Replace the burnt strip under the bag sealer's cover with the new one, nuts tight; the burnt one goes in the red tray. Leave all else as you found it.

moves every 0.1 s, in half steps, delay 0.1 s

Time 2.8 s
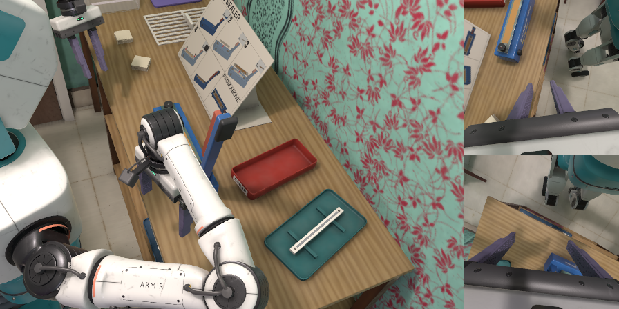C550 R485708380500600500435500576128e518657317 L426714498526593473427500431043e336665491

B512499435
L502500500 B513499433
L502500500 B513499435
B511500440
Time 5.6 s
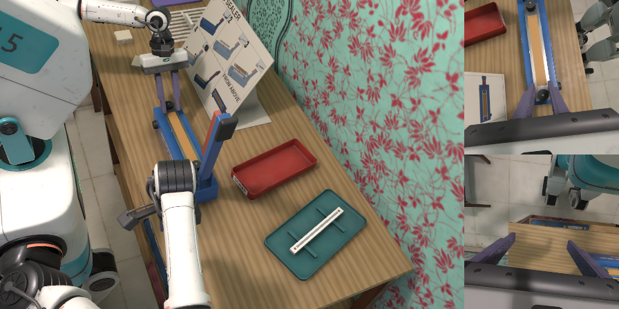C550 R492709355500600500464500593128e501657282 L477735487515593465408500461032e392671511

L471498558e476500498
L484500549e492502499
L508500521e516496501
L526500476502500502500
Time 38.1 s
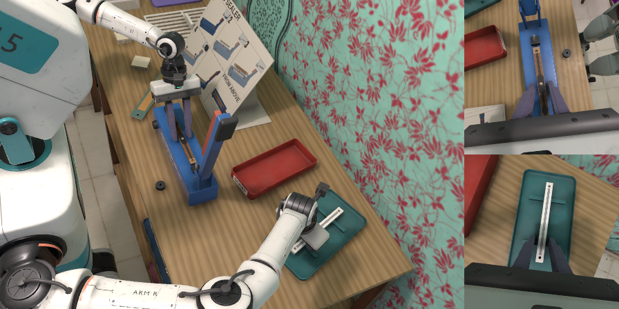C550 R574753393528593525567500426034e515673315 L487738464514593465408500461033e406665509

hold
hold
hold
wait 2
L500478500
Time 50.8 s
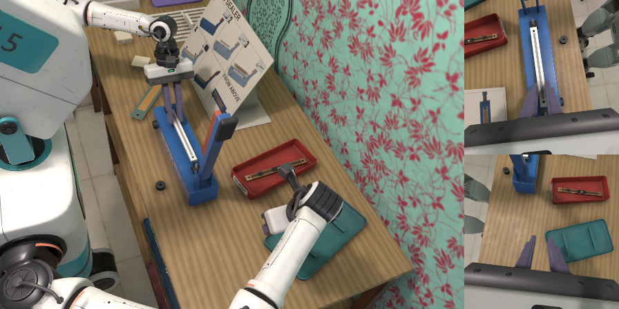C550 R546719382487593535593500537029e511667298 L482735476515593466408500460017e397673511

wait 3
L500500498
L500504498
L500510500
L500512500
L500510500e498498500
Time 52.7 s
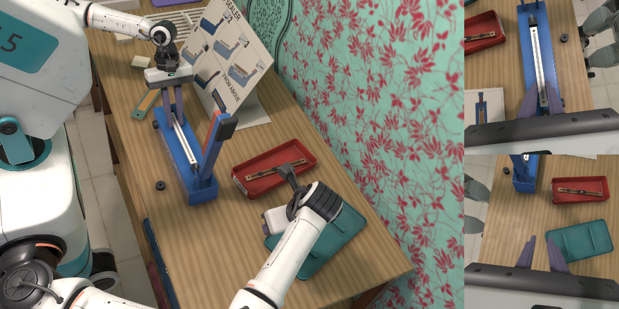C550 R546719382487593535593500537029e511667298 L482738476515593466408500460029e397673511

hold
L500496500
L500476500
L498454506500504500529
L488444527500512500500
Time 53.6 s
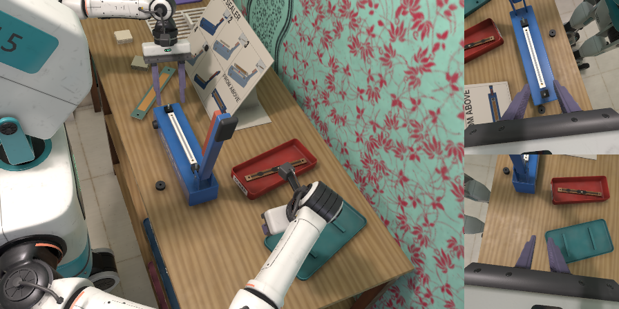C550 R546719382487593535593500537029e511667298 L476726489509593463403501477058e396672511

L463502589500536502500e510494499
L463500589502536500500
L463500589502536500500
L460502591502536502500
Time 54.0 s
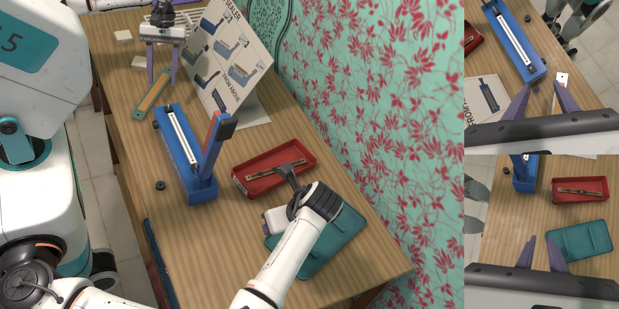C550 R546719382487593535593500536029e511667298 L468726509499592462400501504058e397672511

L463510587502536500500
L470536572502530500500
L477562554504522502500
L487574531504512502500
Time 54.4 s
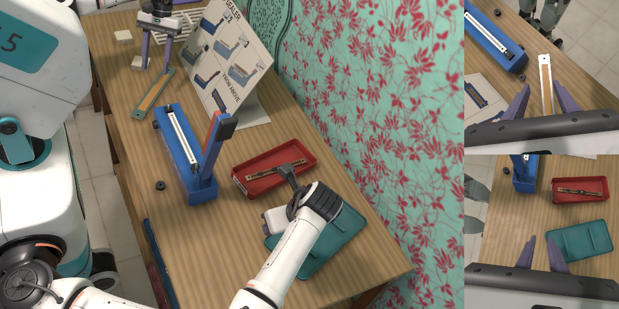C550 R546719382487593535593500536029e511667298 L460731526490592463404501528058e403672511

L497570510
L500550502
L500528500
hold
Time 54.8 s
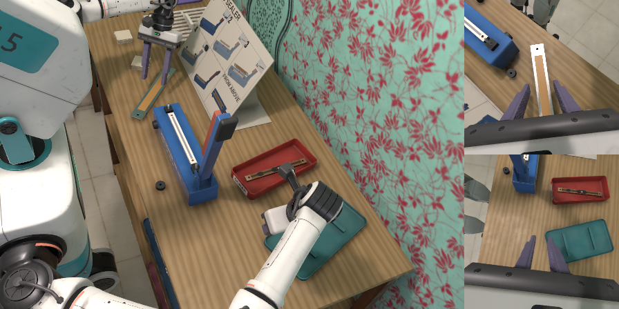C550 R546719382487593535593500536029e511667298 L459744528488593464405500532058e405677511

L500502500
hold
hold
L500518502500500500496
L500538502e504504498
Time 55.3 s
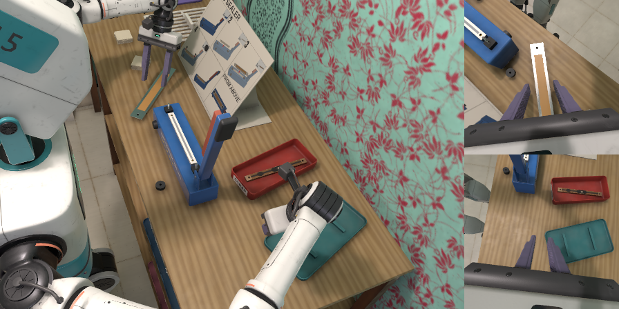C550 R546719382487593535593500536029e511667298 L459745528488593465405500531058e405677511

L500544500
L500538500
L500530500
L500520500
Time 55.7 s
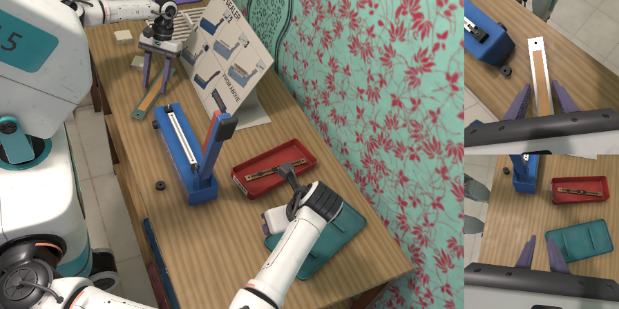C550 R546719382487593535593500537029e511667298 L459753528488593464405500532054e406679511

hold
hold
L500500500500498498460
L500500500500498498460
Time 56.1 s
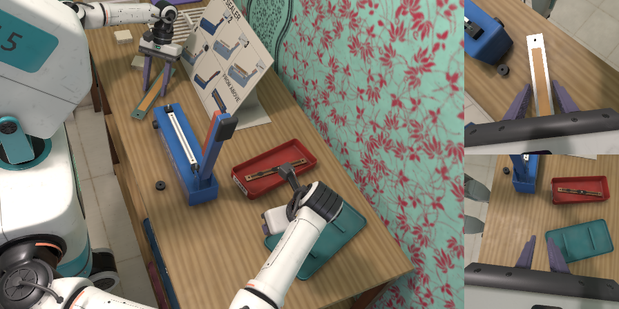C550 R546719382487593535593500537029e511667298 L459756528488593464405500531054e406680511

L500500500500500500460
hold
hold
L500500500500500500460
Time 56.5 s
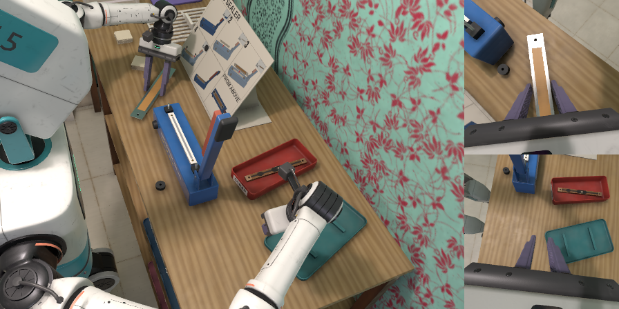C550 R546719382487593535593500536029e511667298 L459756528489593464405500531042e405680511

hold
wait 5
L500478502
L500452500
L500422500
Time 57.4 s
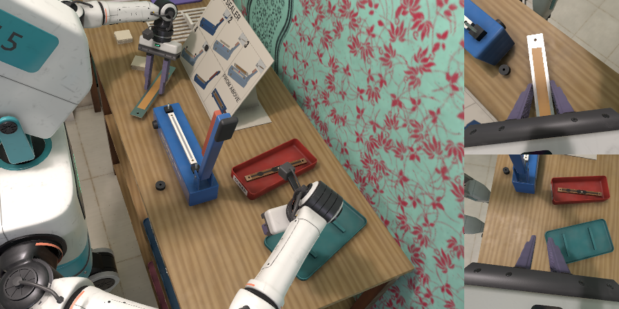C550 R546719382487593535593500536029e511667298 L459752528489593464405500531042e405679511

L500404496
L509406483500494500500
L523422466500488502500
L539456443498482502500
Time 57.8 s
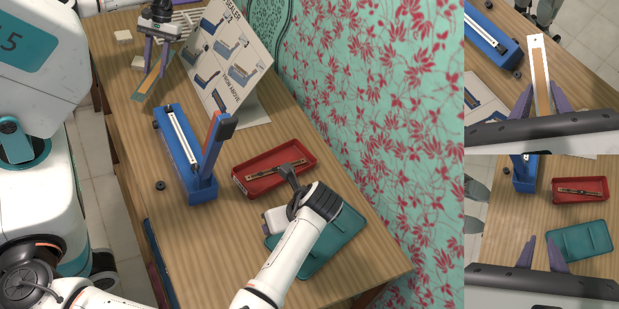C550 R546719382487593535593500537029e511667298 L461733526490593465404500528042e403674511

L552486424498474500500e498492500
L555498416498470500500e496494500
L557498416498470498500e502498500
L557500414498470498500e504494498
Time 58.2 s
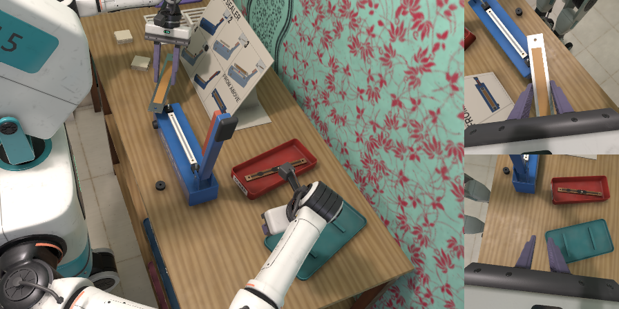C550 R546719382487593535593500537029e511667298 L471729509496593463400499509042e403672510

Re498492502 L557500414498470498500e510494501
L557500414500472500500
L559500415498470500500
L559502417498470498500
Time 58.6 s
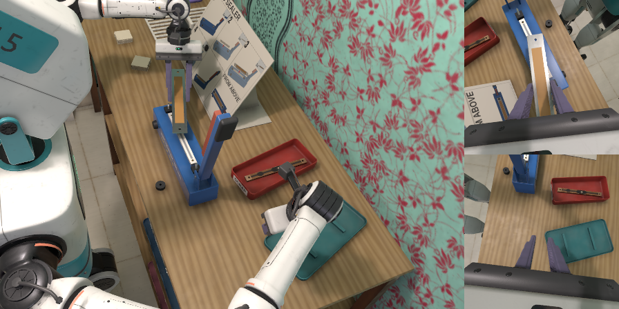C550 R546719382487593535593500537029e511666298 L484729491505593464401499486042e405670510

L557500418498472498500
L550500424498474500500
L543500435500478500500e529486490
L530498456500484498500
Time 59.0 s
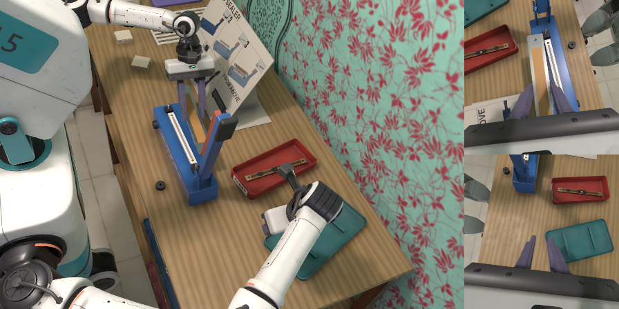C550 R546719382487593535593500536029e511666298 L496730473512593465406499466042e412669508

L516498475498490498500
L507500491
L502500498
hold
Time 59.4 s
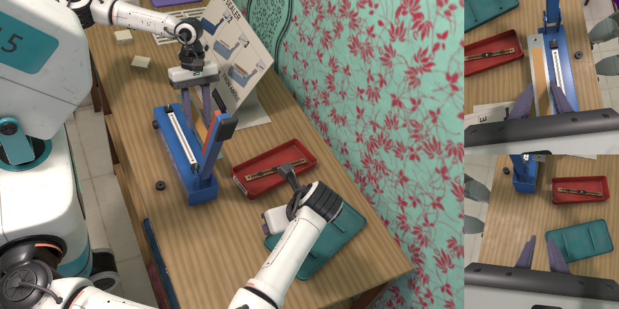C550 R546719382487593535593500537029e511667298 L499730469515593465408500460042e415668507

hold
L483500493
L465502485
L453500480
L451500480
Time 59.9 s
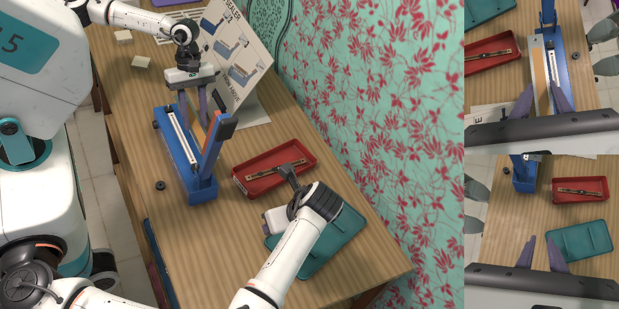C550 R546719382487593535593500537029e511667298 L495730467515593465408500460042e412668508

L463500485
L479500490
hold
hold
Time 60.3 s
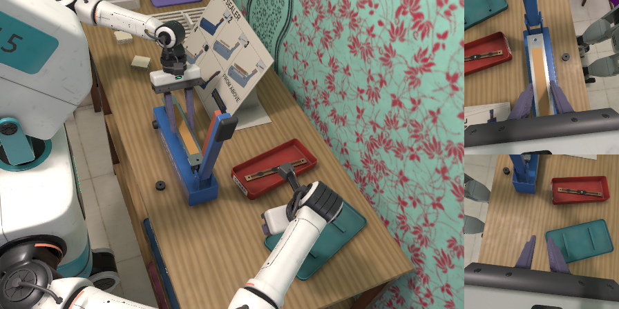C550 R546719382487593535593500537029e511667298 L487730464516593465408500460042e405669510

hold
L498502500
hold
L500504500
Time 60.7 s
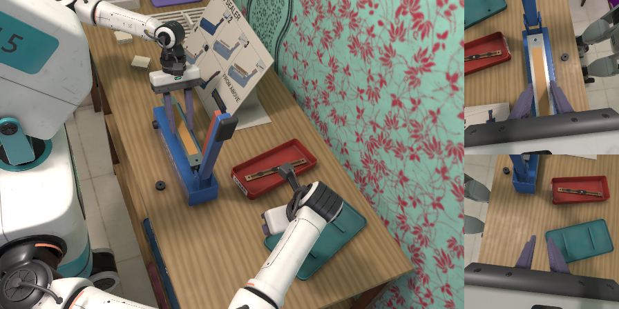C550 R546719382487593535593500536029e511667298 L487730463515593465408500460042e405669510

L500506500
L500510500
L500510500
L500510500
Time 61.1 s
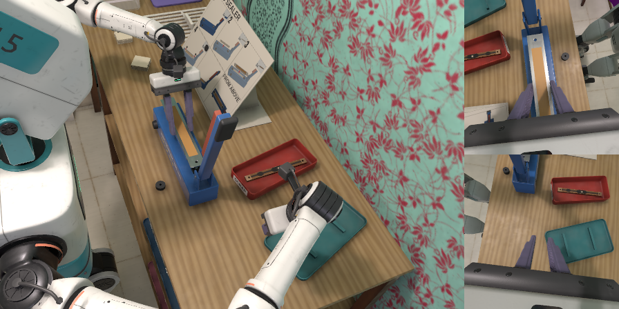C550 R546719382487593535593500536029e511667298 L487732463515593465408500460042e405670510

L500510500
L500510500
L500510500
L500512500
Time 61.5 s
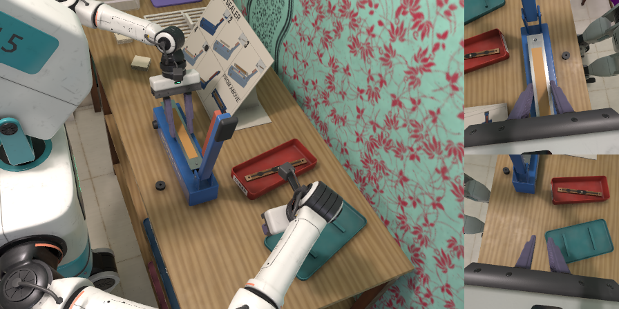C550 R546719382487593535593500536029e511667298 L487734463515593465408500460042e405671510

L500512500
L500510500
L500508500
L500510500
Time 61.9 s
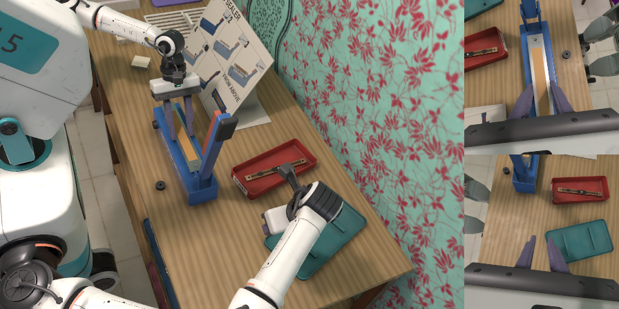C550 R546719382487593535593500536029e511667298 L487737463515593465408500460042e406672510

L500508502
L500504502
L500502500
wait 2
L500502500500500500512
hold
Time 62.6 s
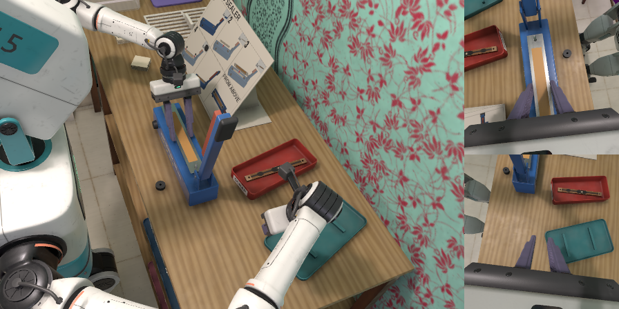C550 R546719382487593535593500537029e511667298 L487738464515593465408500460042e406672510

hold
hold
L500492500
L500474498e500484498
